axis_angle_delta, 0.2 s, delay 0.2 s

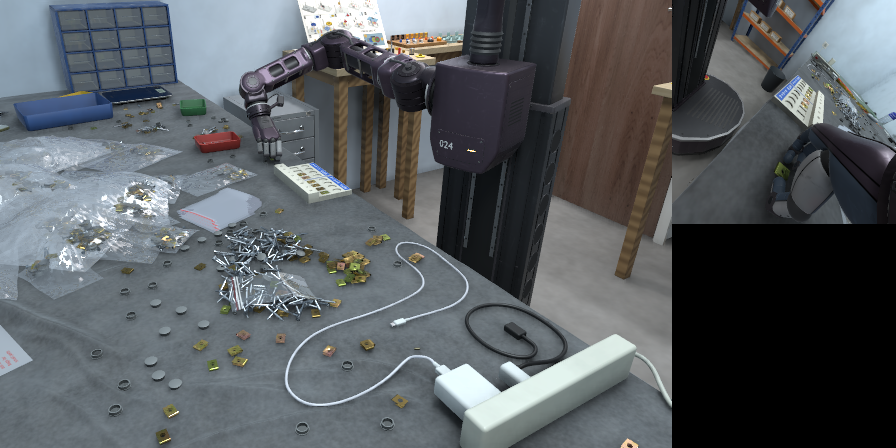R 243 -474 -3, -1 0 -100, 37 93 0, 11, tips 14 23 90, 15 56 91, 5 37 63, -8 34 55, -18 33 50. Base. Camera 1184 550 512, -68 -58 -45, -65 76 1

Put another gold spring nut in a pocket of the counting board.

position: 0.0 0.0 -0.1; rotation: -0.93 0.24 0.27 0.1; gripper: 0.4; thumb: 0.0 0.4 0.0; index: 0.0 -0.7 0.1; middle: 0.0 0.0 0.0; ring: 0.0 0.0 0.0; little: 0.0 0.0 0.0
